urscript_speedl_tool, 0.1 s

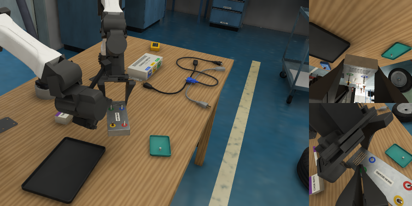R -102 468 738, 38 63 68, 87 0 -49, 5. L -86 507 788, 10 85 -51, 98 0 18, 64. Camera 635, 5 53 85, 100 -8 0

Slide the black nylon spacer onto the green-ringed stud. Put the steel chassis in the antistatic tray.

speedl(in_tool([0.000, 0.000, 0.000, 0.00, 0.00, 0.00]), a=5) # right
rq_move(255) # right
speedl(in_tool([0.000, 0.000, 0.000, 0.00, 0.00, 0.00]), a=5) # left
rq_move(73) # left
